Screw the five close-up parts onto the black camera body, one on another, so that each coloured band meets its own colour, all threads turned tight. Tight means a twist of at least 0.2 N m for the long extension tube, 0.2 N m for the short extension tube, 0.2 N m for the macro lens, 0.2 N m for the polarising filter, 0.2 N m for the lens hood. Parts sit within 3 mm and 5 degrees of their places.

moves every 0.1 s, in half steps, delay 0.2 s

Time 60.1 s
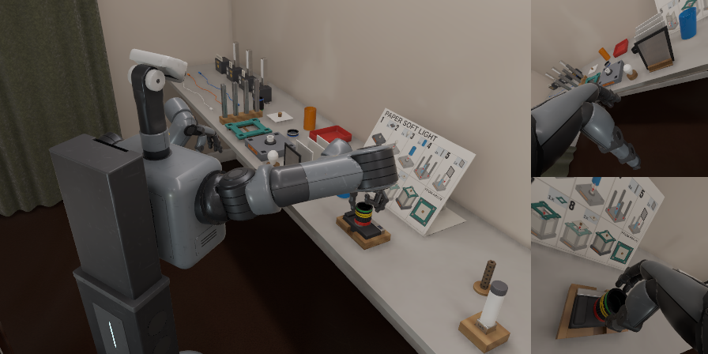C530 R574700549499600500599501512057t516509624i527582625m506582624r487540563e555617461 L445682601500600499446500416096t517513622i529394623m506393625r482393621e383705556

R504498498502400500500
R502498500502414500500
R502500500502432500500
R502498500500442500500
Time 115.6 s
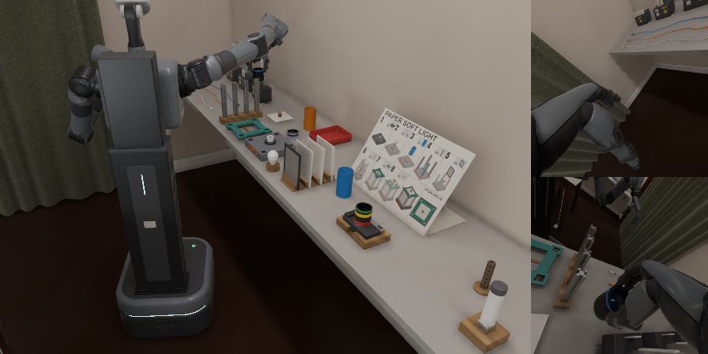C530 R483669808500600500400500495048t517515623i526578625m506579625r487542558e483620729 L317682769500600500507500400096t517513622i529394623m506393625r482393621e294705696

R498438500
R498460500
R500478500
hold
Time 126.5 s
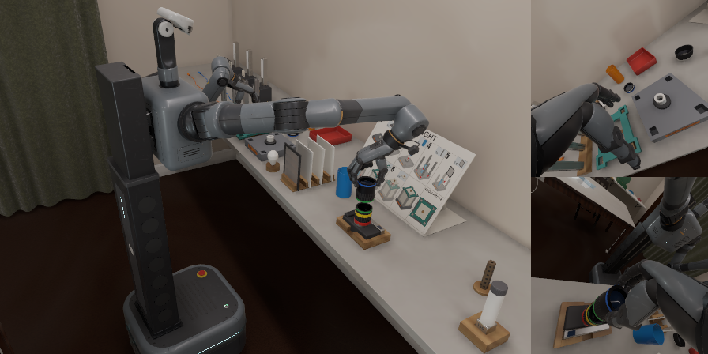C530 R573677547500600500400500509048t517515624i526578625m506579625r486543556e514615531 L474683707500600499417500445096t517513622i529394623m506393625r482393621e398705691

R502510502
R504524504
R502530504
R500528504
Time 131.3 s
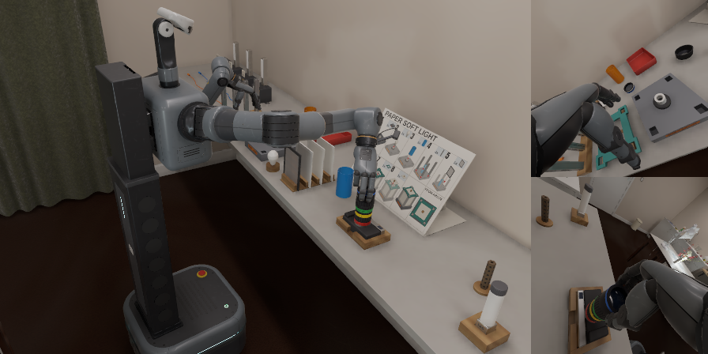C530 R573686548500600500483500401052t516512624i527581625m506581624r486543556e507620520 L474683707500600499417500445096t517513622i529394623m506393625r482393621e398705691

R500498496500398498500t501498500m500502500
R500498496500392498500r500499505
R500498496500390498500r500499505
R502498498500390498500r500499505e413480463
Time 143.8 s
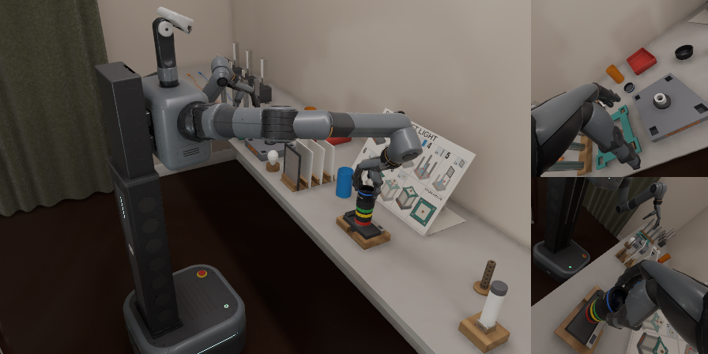C530 R573685548500600499452501588048t516515624i526578625m506580625r487541560e507617520 L473683707500600499417500445096t517513622i529394623m506393625r482393621e398705691

R502504496502610502500e406500443
R502504496500606500500
R502504496500596500500r500501499
R502504494500584500500
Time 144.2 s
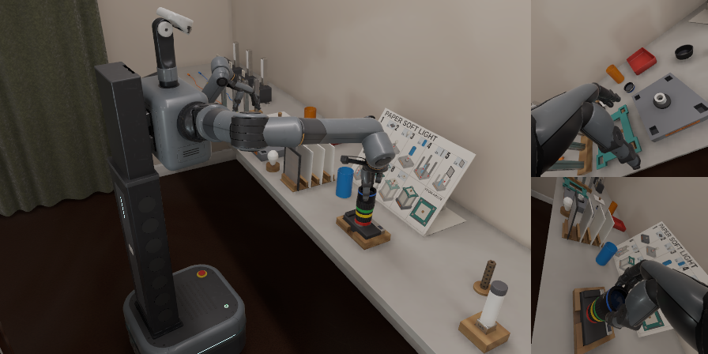C530 R573685548499600499541501591048t517515624i526578625m506579624r487542557e484616505 L473683707500600499417500445096t517513622i529394623m506393625r482393621e398705691

R502506494500576500500
R502506494500572498500
R502506494498568498500
R500506494498566500500e490482504
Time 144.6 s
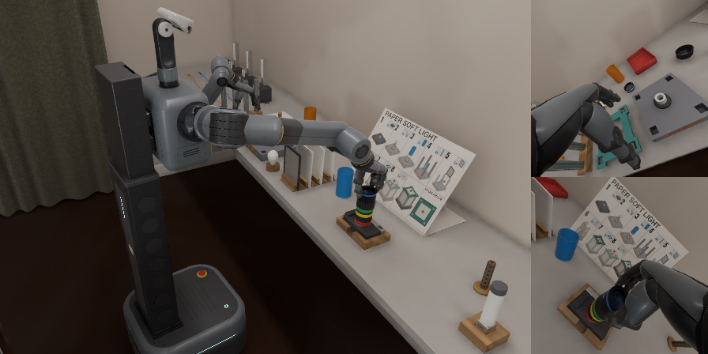C530 R573685548499600500582501558048t517515624i526578625m506579624r486542557e476612503 L473683707500600499417500445096t517513622i529394623m506393625r482393621e398705691

R500506494500570500500t499513498
R500506492500576500500e508510498
R500506494498580500500e522518499
R500508496498592500500
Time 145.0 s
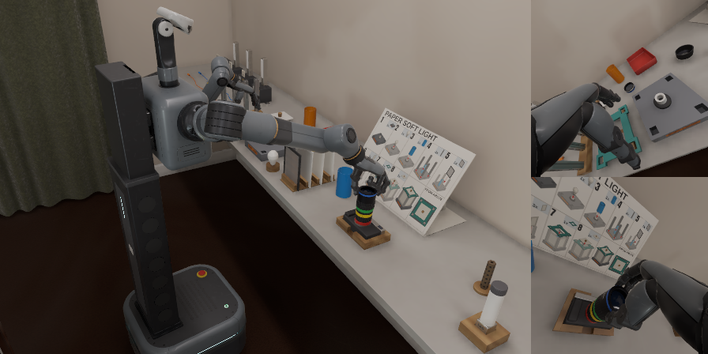C530 R573685549499600501600501502048t517514624i526578624m506579624r486542557e474609504 L473683707500600499417500445096t517513622i529394623m506393625r482393621e398705691

R502508496498604500500
R500506498498608500500i500494499m500494499
R498504498498610502500
R498504496498610502500
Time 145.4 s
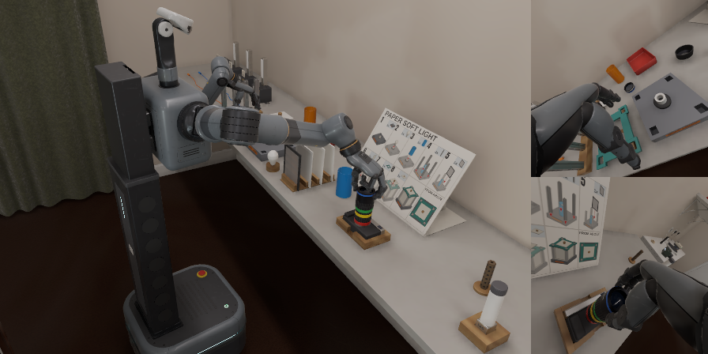C530 R573685549500600501574501433048t516513623i526576624m506578624r486542557e487613507 L473683707500600499417500445096t517513622i529394623m506393625r482393621e398705691

R498502498498608502500
R498502502498598502500
R498502502498580504500e551510544
R496502502498546502500
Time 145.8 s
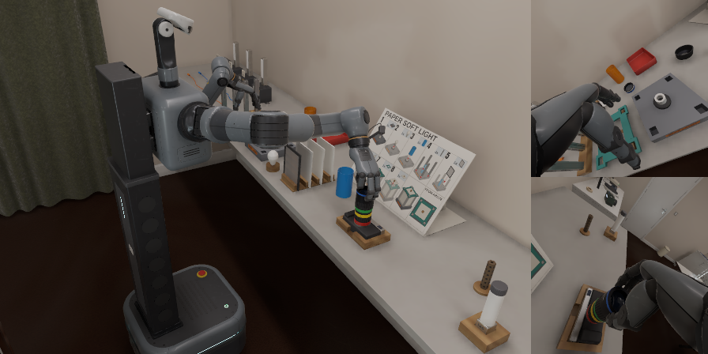C530 R574685548501600501503501400048t516513623i526577624m506578624r486542557e503619516 L474683707500600500417500445096t517513622i529394623m506393625r482393621e398705691

hold
R496502502500502502500
hold
hold
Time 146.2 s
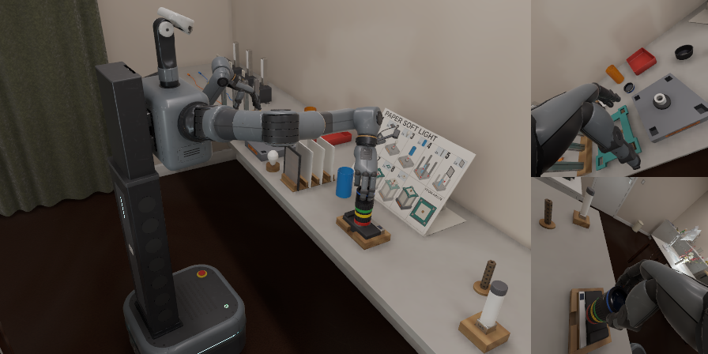C530 R574685548500600500482500402048t516513623i526577624m506579624r486542557e507619520 L474683707500600500417500445096t517513622i529394623m506393625r482393621e398705691

R498502502500504500500t501511499i500496500m500495499
R496502502500506500500t500504500i500499500m500498500
Rt500499500i500501500m500501500
R498502502500490500500t500498500i500501500m500501500
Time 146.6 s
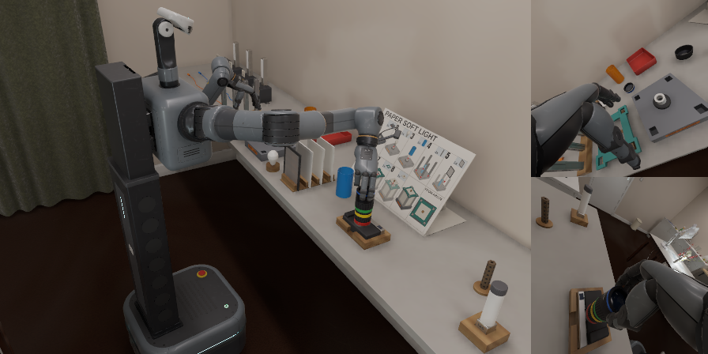C530 R574685548500600500479500402049t516513623i526578624m506579625r486542557e507619520 L474683707500600499417500445096t517513622i529394623m506393625r482393621e398705691

R498502500500460500500t499498500i500501500m500502500
R498500498500430500500t499498500i500502500m500503500
R500500496500408498500t499496500i500504500m500504500
R500500496500396498500t500497500
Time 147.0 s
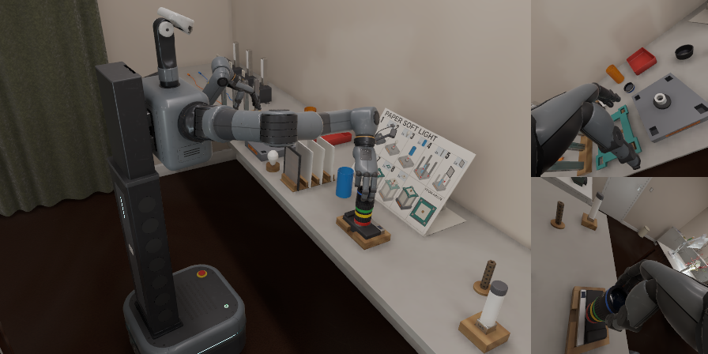C530 R574686548499600500506500400054t516511623i527580624m506581625r486542557e503618517 L474683707500600499417500445096t517513622i529394623m506393625r482393621e398705691

R500500498500390498500i500502500
R500500498500390498500i500501500r500499502
R500498498500392498500t501501500i500501500r500499505
R500498498500392498500r500499505e421484473
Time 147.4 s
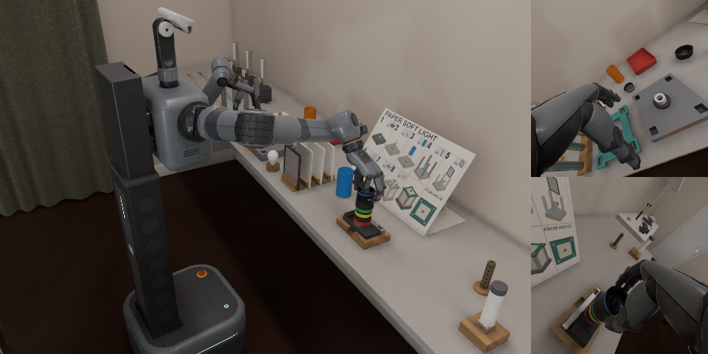C530 R574686548499600500577500436060t516508623i527583624m506584625r487542557e486613507 L473683707500600499417500445096t517513622i529394623m506393625r482393621e398705691

R500498498500402498500r500499505
R502500498502412500500r500499505
R502500498502420500500e480484501
R502498498502428498500r500500503
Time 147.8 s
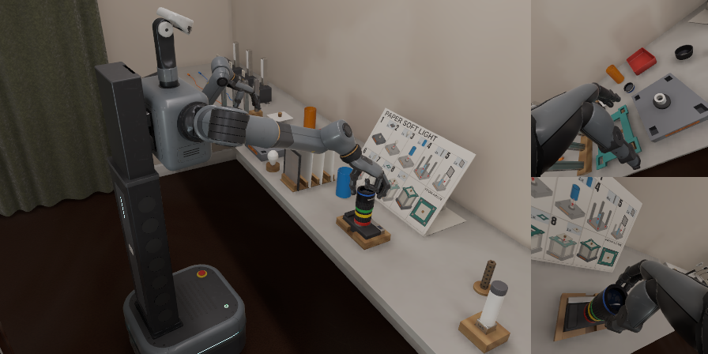C530 R573686548499600499600501506059t516509623i527584624m506584625r487540563e474611503 L473682707500600499417500445096t517513622i529394623m506393625r482393621e398705691

R500498500500432498500
R500498500500432500500
R500500502500430500500
R500500504502428500500
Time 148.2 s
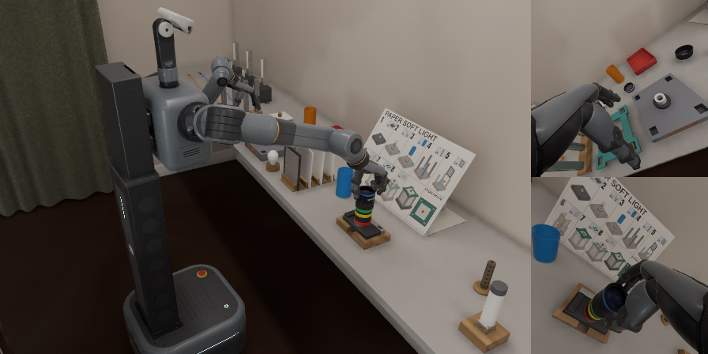C530 R573686547500600499587500550059t516509623i527584624m506584625r487540566e473610503 L473683707500600499417500445096t517513622i529394623m506393625r482393621e398705691

R498500504500424500500
R498498502500410500500
R500498502500396500500
R502498502500390498500
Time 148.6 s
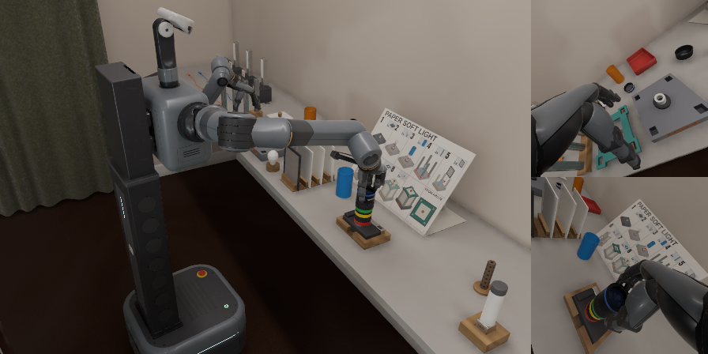C530 R573686547500600500537501593060t516509623i527585624m506584625r487541566e484615505 L473682707500600499417500445096t517513622i529394623m506393625r482393621e398705691

R500500502500390498500
R498500502498392500500
R498500500498390500500e580508573
R498502500496390500500
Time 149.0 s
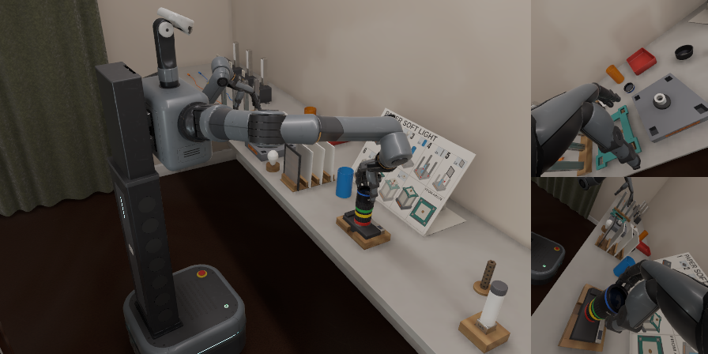C530 R574685548501600501457500590059t516509623i527584624m506584625r487541566e503617517 L474683707500600500417500445096t517513622i529394623m506393625r482393621e398705691

R500502500496392498500
R498504498496402500500e534506547
R498502496496420500500
R498500498496452500500
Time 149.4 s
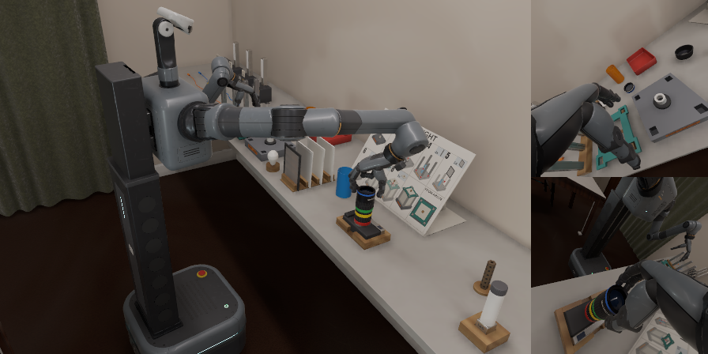C530 R574686548500600501405500532059t516509623i527584624m506584625r487541566e514619529 L474683707500600500417500445096t517513622i529394623m506393625r482393621e398705691

hold
hold
R500502498500500500500
hold
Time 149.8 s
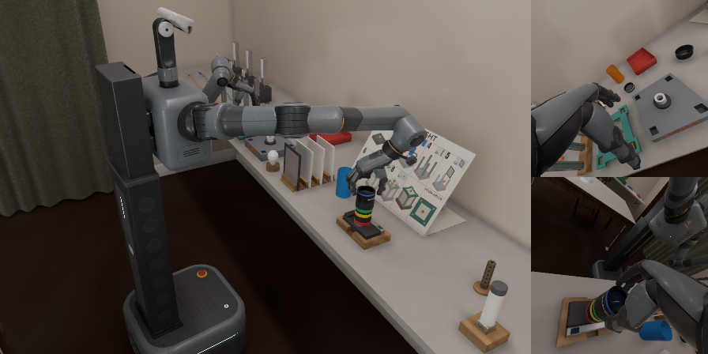C530 R574685547500600500401500511059t516509623i527584624m506584625r487541566e515619531 L473683707500600499417500445096t517513622i529394623m506393625r482393621e398705691

hold
Rt500504500i500497500m500497500
Rt500506500i499494500m500495500
Rm500495500
Rt500505500i500495500m500495500
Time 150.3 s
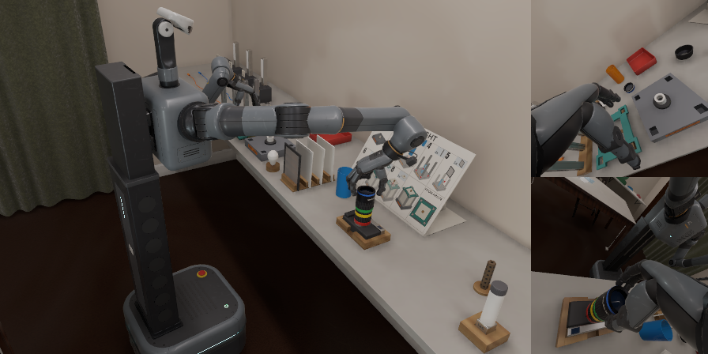C530 R574686547500600500401500511056t516510623i527583624m506583625r487541566e515619531 L473683707500600499417500445096t517513622i529394623m506393625r482393621e398705691

Ri500499500m500498500
Rt501514499i500494500m500494499r500500498
Rt502524496i499489499m500489497r500500497
Rt502527495i499487498m500487496
R500498500500506500500t502527494i499486497m500486496r500500497
R500498500500532500500i499486498m500486497r500500497
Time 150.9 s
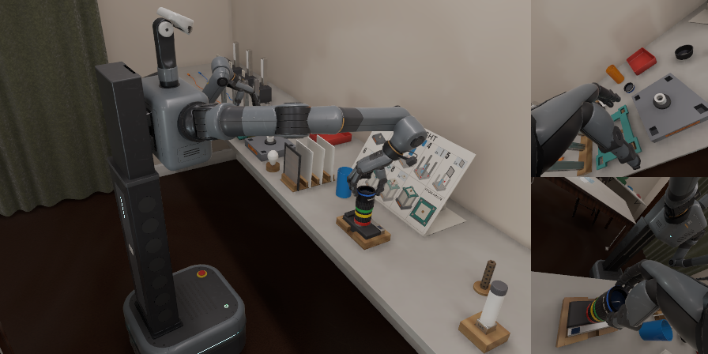C530 R574686547500600500401500511048t516515623i526579625m506580625r487541564e515619531 L474683707500600499417500445096t517513622i529394623m506393625r482393621e398705691

R500498502500562500500
R500498502500588500500r500500497e477490469
R500500500502602500500
R502498500502606500500
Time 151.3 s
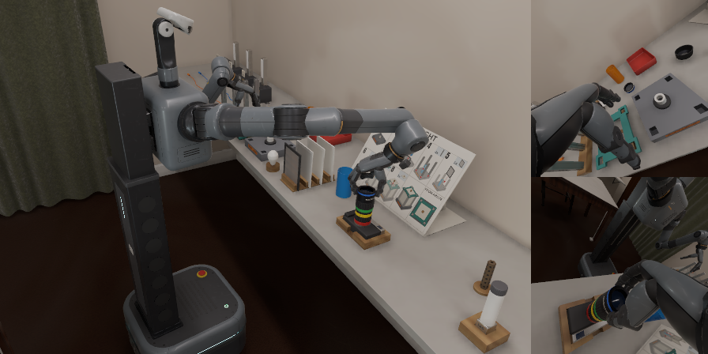C530 R574686547500600499410501543048t516515623i526579625m506580625r487541561e514619529 L473683707500600499417500445096t517513622i529394623m506393625r482393621e398705691

R502500498502606502500t503526495i499485498r500501498
R502500498502608502500
R500502498502608500500
R500502496500608500500m500484496r500501498
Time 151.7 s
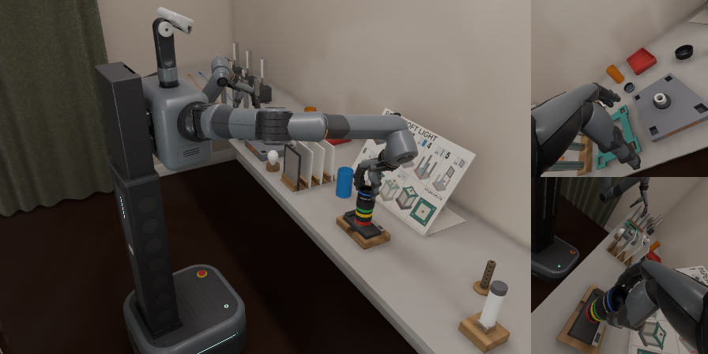C530 R573686548499600499469501595048t516516623i526579625m506580625r487541558e503617517 L473683707500600499417500445096t517513622i529394623m506393625r482393621e398705691

R502504494500608500500e410500451
R504504494500598500500
R504504494500588500500
R504504494500582498500
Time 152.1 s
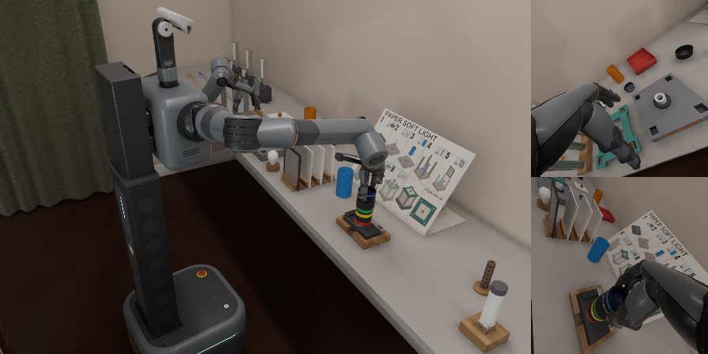C530 R573685548499600500554501584048t517515624i526579625m506580625r486542556e481616503 L473682707500600499417500445096t517513622i529394623m506393625r482393621e398705691

R502506494498572498500e470464505
R502506494498566500500
R502506496498566500500
R500506494498570500500
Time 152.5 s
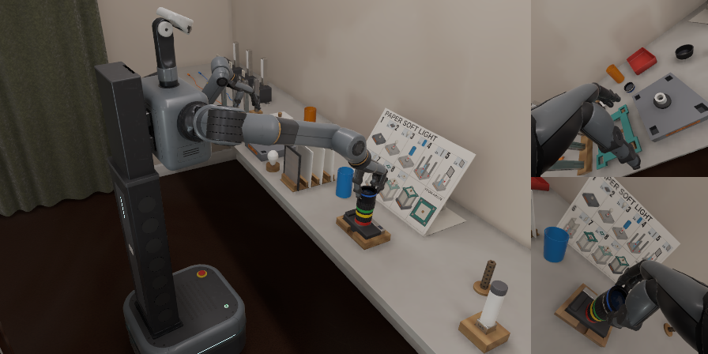C530 R573685548499600500591501542048t517515624i526579625m506579625r486542556e474609504 L473683707500600499417500445096t517513622i529394623m506393625r482393621e398705691

R500506492500572498500
R500506494500578498500
R500506494498592500500
R502506496498602502500m500487496r500501500
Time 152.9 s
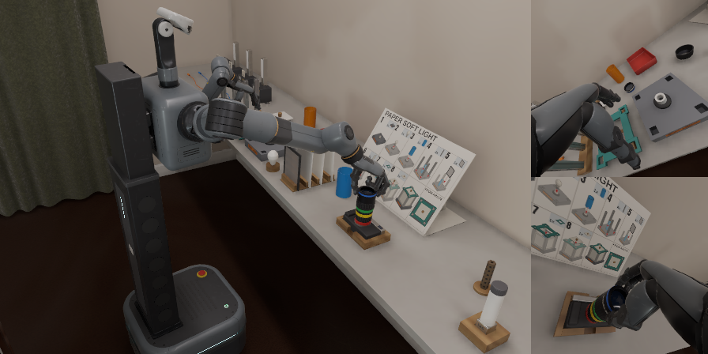C530 R573685549500600501600501496048t517515624i526578625m506579625r486542556e474607505 L473683707500600499417500445096t517513622i529394623m506393625r482393621e398705691

R502506496498606502500
R500506496498608502500
R498504498498608502500
R498504498496602502500
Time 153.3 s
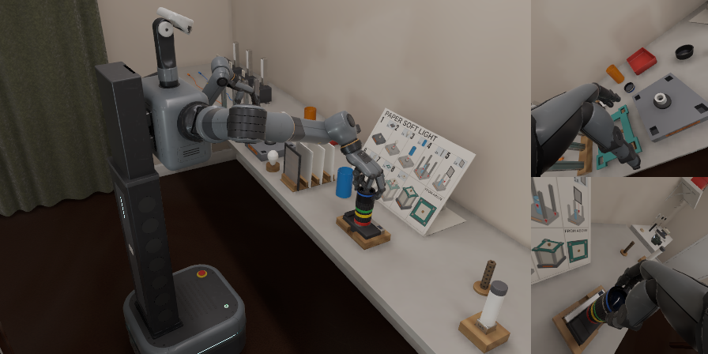C530 R574685549500600502561501421048t517514624i526577625m506578624r486543556e491614509 L473683707500600499417500445096t517513622i529394623m506393625r482393621e398705691

R500502498496586504500e565528542
R500502500498568504500t506528494i499489498m500487497
R498502502498552502500
R496502502500538502500
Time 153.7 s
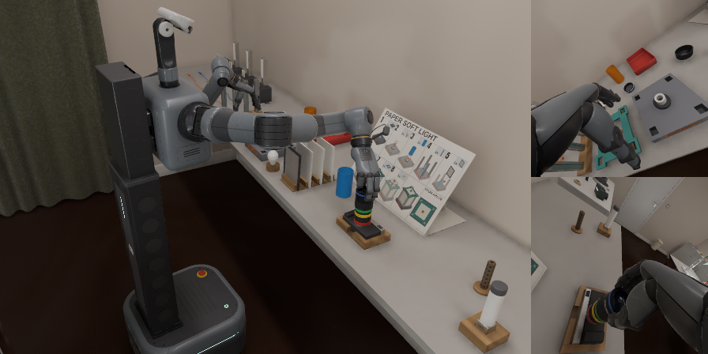C530 R575685548501600501500501400046t512515623i526575624m506580624r486543556e504620517 L474683707500600500417500445096t517513622i529394623m506393625r482393621e398705691

R496502502500520502500
Rt509525495m500483496
hold
hold
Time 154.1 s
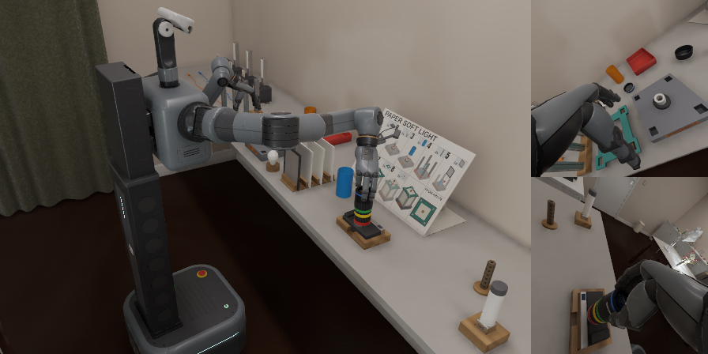C530 R575685548501600500484500401045t512516623i526575624m506581625r486543556e507621519 L474683707500600500417500445096t517513622i529394623m506393625r482393621e398705691

R496502502500496502500t507517498i499494499m500489498
R496502502500490502500t501504500i500499500m500497500
R496502502500490500500t499499500i500501500m500501500
R496498502500492500500t498499500i500501500m500502500
R496484502500490502500t499499500i500502500m500502500
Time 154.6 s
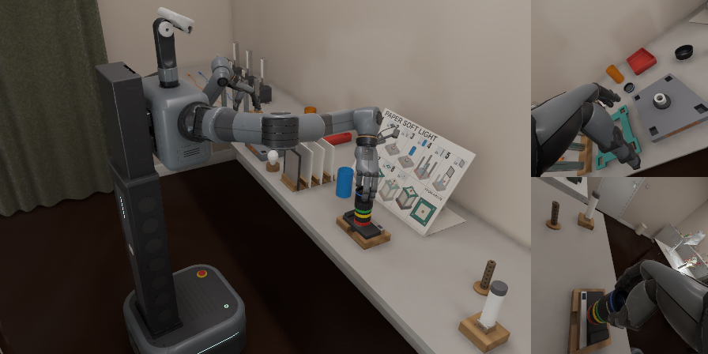C530 R575685548500600500488500401046t513516623i526576624m506581625r486543556e507621519 L474683707500600499417500445096t517513622i529394623m506393625r482393621e398705691

R496466504500484502500t499498500i500502500m500502500
R494444510500474500500t501493500i501507500m500506500r500499502
R491428524500466500500t503489500i501512500m500510500r500499505
R484430551500458500500t504491500i501510500m500508500r500499505
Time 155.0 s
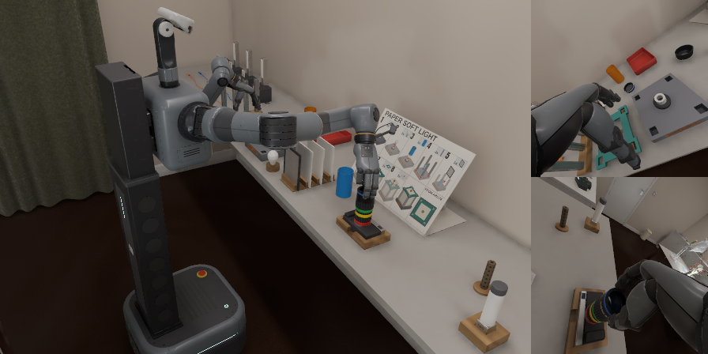C530 R574680549500600500500500400053t512512623i526579625m506584625r486543556e504619517 L474683707500600499417500445096t517513622i529394623m506393625r482393621e398705691

R479442581500454500500m500503500r500499505
R475460599500452500500t502499500m500498500r500499505
R472474607500452500500r500499504
R470486607500452500500r500499504
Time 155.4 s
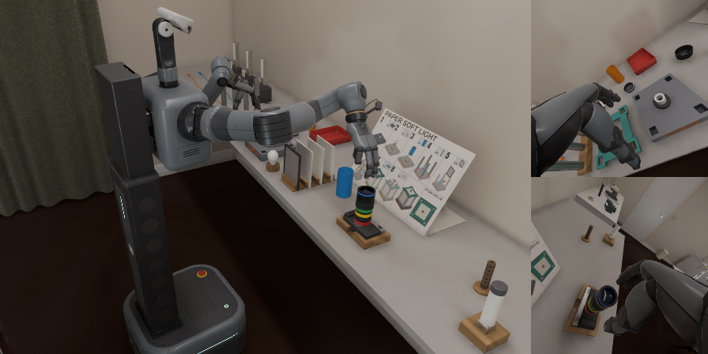C530 R570666562500600500532500405071t516503623i527590625m506592625r487542562e503617517 L473682707500600500417500445096t517513622i529394623m506393625r482393621e398705691

R472492607500452500500e529502531
R472500609500452500500e531500535
R470504611500450500500
R470508609500452502500
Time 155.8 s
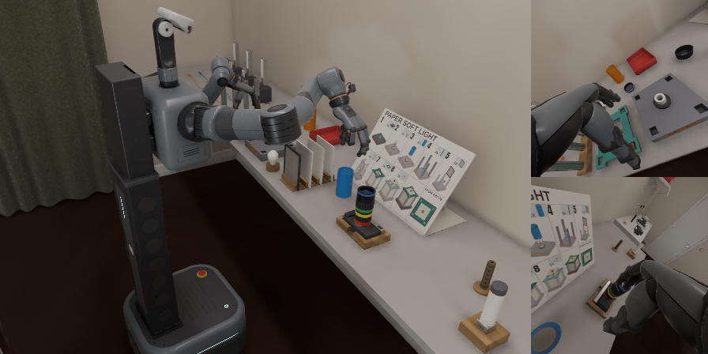C530 R564663586500600500564499423071t516503624i527590625m506590625r487540567e510618524 L473683707500600500417500445096t517513622i529394623m506393625r482393621e398705691

R472510607502452500500
R472514607502452500500
R470516607500452500500e530508553
R472516609500452500500
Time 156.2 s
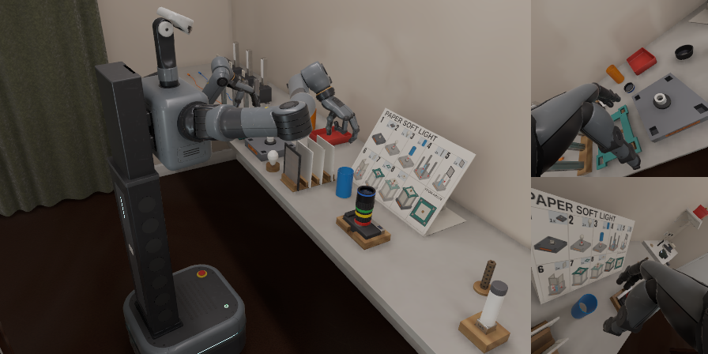C530 R558665610500600500588500452070t516503624i527590625m506590625r487540567e518620534 L473683707500600500417500445096t517513622i529394623m506393625r482393621e398705691

R472518607502452500500
R472522605502452500500
R472524605502452500500
R472526605502452500500e518518561
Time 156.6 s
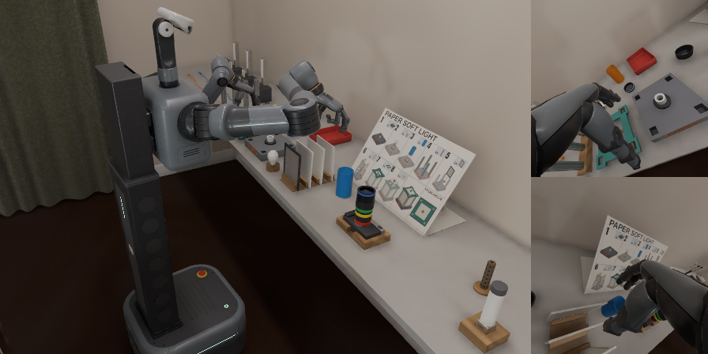C530 R551669634500600499599500487070t516503624i527590625m506590625r487540567e524623548 L473683707500600500417500445096t517513622i529394623m506393625r482393621e398705691

R472528605502452500500e514516561
R474528605500452500500e510514564
R475530603500452500500
R475530603502452500500
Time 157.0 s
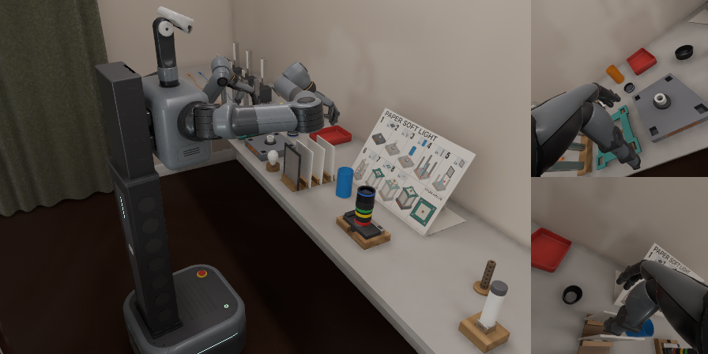C530 R545674655500600500598500520070t516503624i527590625m506590625r487540567e527626558 L474682707500600500417500445096t517513622i529394623m506393625r482393621e398705691

R475532603502452500500
R475534603502452500500e496518568
R475536603502452500500
R475538601502452500500
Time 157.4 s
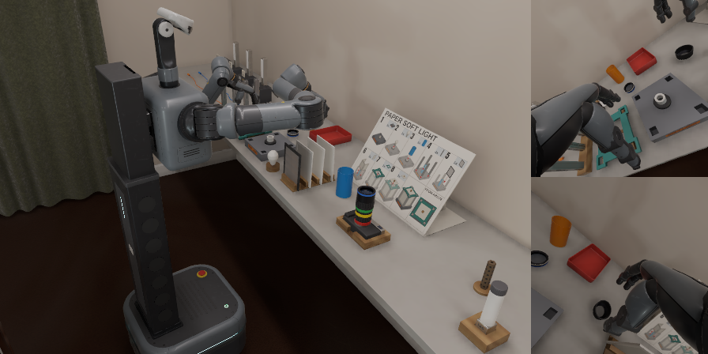C530 R539681678500600499584501554070t516503624i527590625m506590625r487540567e528631574 L473683707500600500417500445096t517513622i529394623m506393625r482393621e398705691

R477542599502452500500
R477544599502452500500
R477548599502452500500e467522583
R477552595502454500500 Le500500500
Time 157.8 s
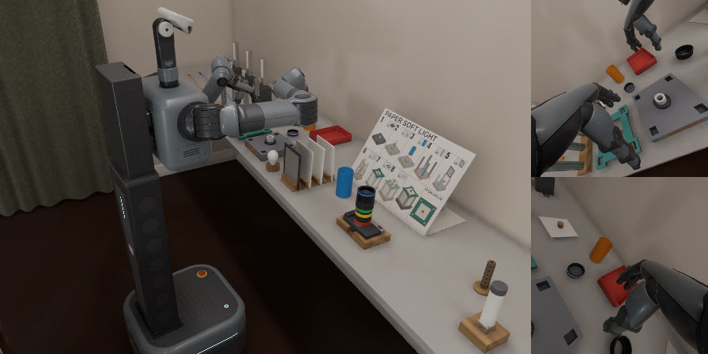C530 R532690704500600499554501584070t516503624i527590625m506590625r487540567e523638595 L473683707500600500417500445096t517513622i529394623m506393625r482393621e398705691

R479554589502454500500
R484556573502458500500
R488556556502466500500
R495546534502476500500
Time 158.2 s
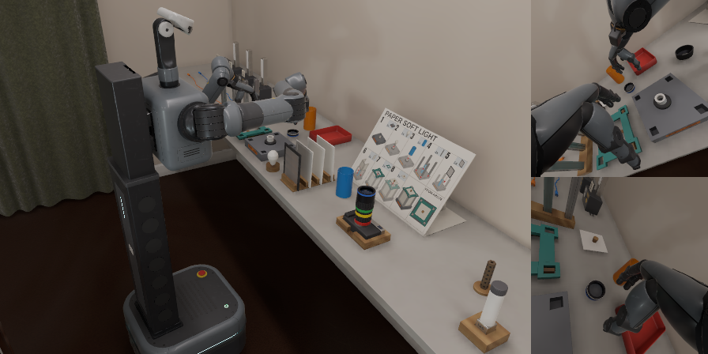C530 R527702724500600499521501598070t516503624i527590625m506590625r487540567e512644614 L473683707500600500417500445096t517513622i529394623m506393625r482393621e398705691

R497536518502484500500
R500518508502492500500
hold
hold
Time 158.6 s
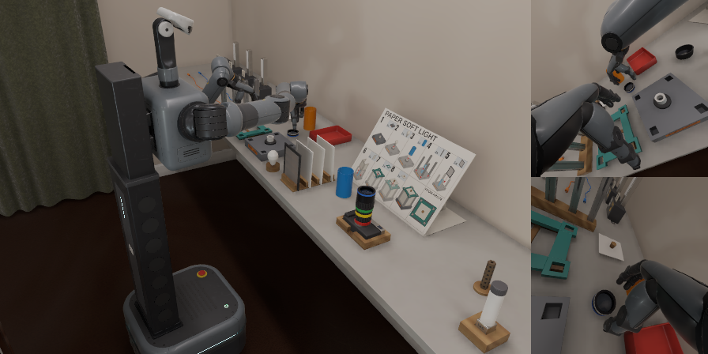C530 R525711731500600499504501600070t516503624i527590625m506590625r487540567e503649622 L473683707500600499417500445096t517513622i529394623m506393625r482393621e398705691

hold
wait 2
R502500498
hold
hold
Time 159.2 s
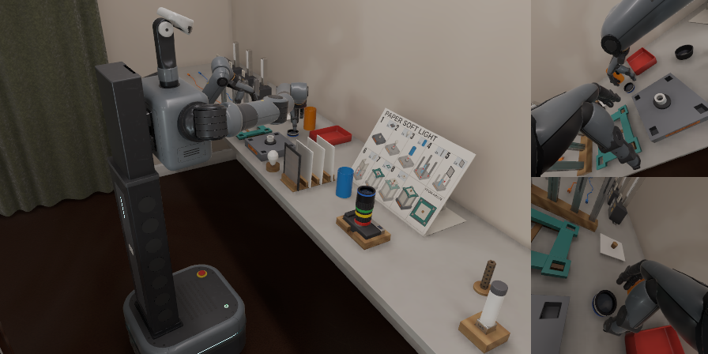C530 R525711731500600500503500600070t516503624i527590625m506590625r487540567e503649622 L473683707500600499417500445096t517513622i529394623m506393625r482393621e398705691

hold
R492504502t500505500i500496500m500496500
R486510504t501507500m500497499r500500499
R488514504t500502500i500498500m500498500r500499500
R494516502t500504500i500497500m500497500r500500499
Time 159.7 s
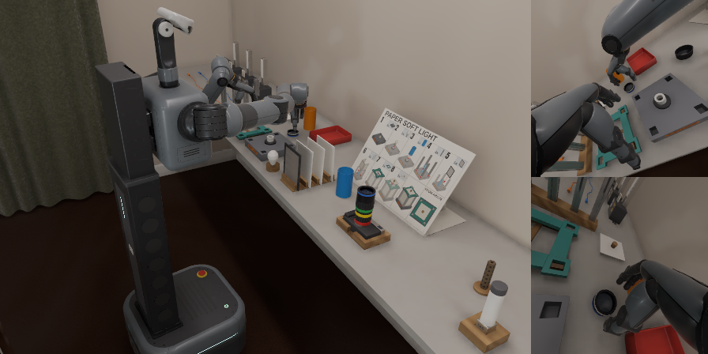C530 R524712732500600500504500600067t516505624i527588625m506588625r487540567e503649622 L473683707500600499417500445096t517513622i529394623m506393625r482393621e398705691

R498526500t500501500i500499500m500499500r500500501
R498532500t500501500m500499500
R498524500t500499500
R500512500
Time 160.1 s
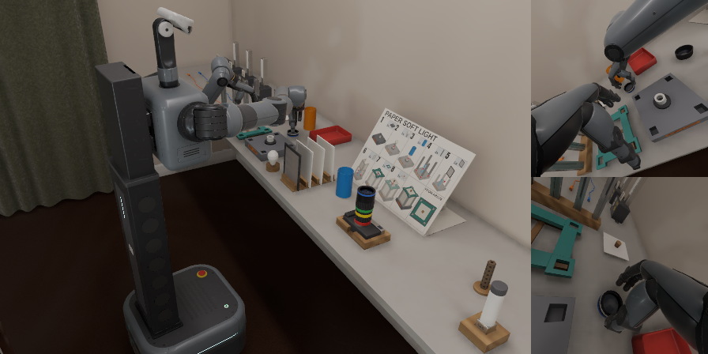C530 R523717732500600500504500600060t517509624i527585625m506586625r487540567e501652623 L473683707500600499417500445096t517513622i529394623m506393625r482393621e398705691

R500506500
hold
hold
hold
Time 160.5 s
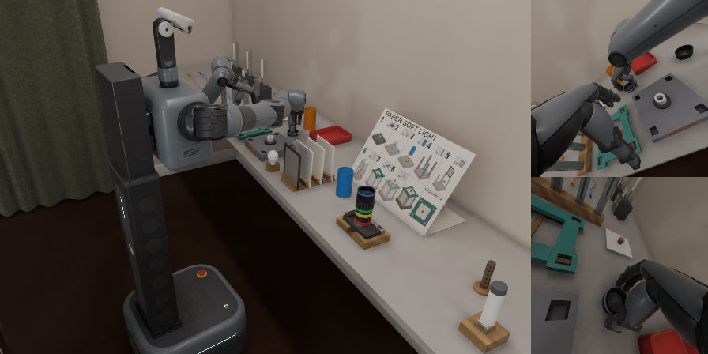C530 R523720732500600500504500600061t517508624i527585625m506586625r487540567e500653624 L473683707500600499417500445096t517513622i529394623m506393625r482393621e398705691

Rt500505500i499495500m500495500
R500502500
R500504500t500505500i499495500m500495500
Rt500504500i500495500m500495500
Rt500504500i500495500m500495500
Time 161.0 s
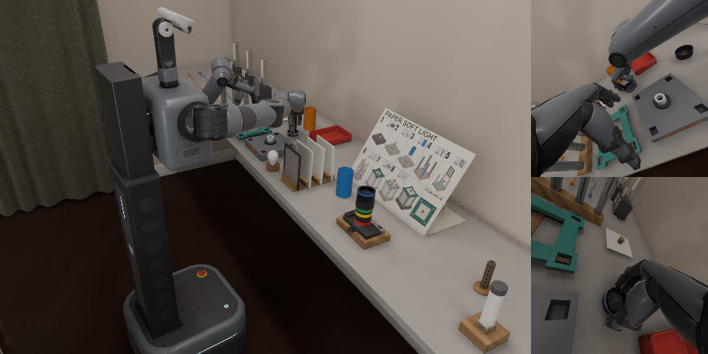C530 R523720732500600500504500600053t517512624i527581625m506582625r487540567e500653624 L473683707500600499417500445096t517513622i529394623m506393625r482393621e398705691

Rt500504500i500495500m500495500
Rt500503500i500499500m500499500r500500499
Rt501511499i500496500m500496499r500500497
Rt501519497i500493499m500493498
R500498498500498500500t502520497i499491499m500491498r500500497
